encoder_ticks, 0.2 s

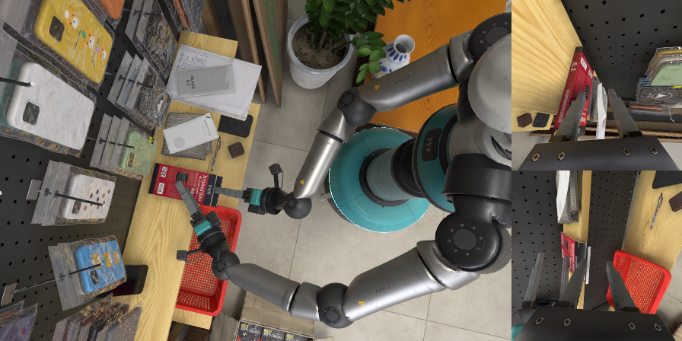R joints 47 -14 -88 59 -12 -73 1, 498 172 -9, 85 1 -53, -53 -1 -85, 37. L joints 45 43 -59 57 156 -35 168, 598 192 51, 68 -68 -26, 18 -18 97, 43. Torso joints 18. Camera 391 213 1002, 3 -12 -99, -98 -22 -1
2587,1886,1050,2725,1915,1219,2055,37,2559,2541,1377,2696,3819,1654,3962,43,18

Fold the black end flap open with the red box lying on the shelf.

2588,1887,1053,2726,1920,1219,2050,37,2559,2539,1374,2692,3817,1654,3964,44,18
